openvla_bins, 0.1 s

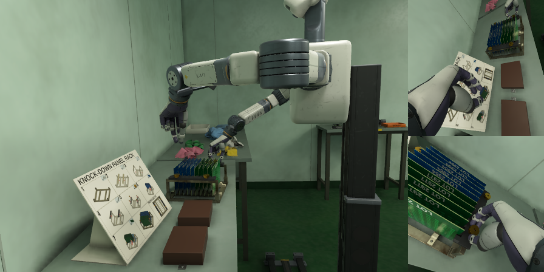R 69 128 1582, 2 100 2, -98 1 17, 18, tips 14 30 124, 24 62 125, 7 64 125, -10 40 59, -21 40 54. L -79 9 956, 5 99 17, 42 13 -90, 11, tips 15 -34 124, 24 -60 126, 7 -60 126, -10 -40 66, -22 -39 59. Base. Camera 1336, -5 -99 -16

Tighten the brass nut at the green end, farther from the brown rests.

128 128 128 128 140 128 7 129 129 127 128 126 128 128 127 128 128 129 127 128 129 127 128 128 128 128 128 128 31 128 128 128 128 128 128 128 128 128 128 128 128 128 128 128 128 128 128
